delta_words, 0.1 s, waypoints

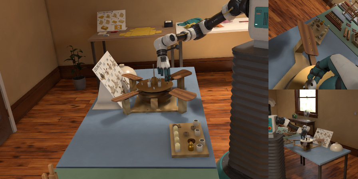R 144 615 1630, 0 100 0, 2 0 -100, 18, tips 14 31 124, 24 64 126, 6 63 125, -10 43 56, -22 42 51. Base. Camera 1524, -4 38 92, 100 9 0

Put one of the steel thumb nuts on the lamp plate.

R right 0 close 15t501510497i500493498m500497499r500500500l501499501 B500499500
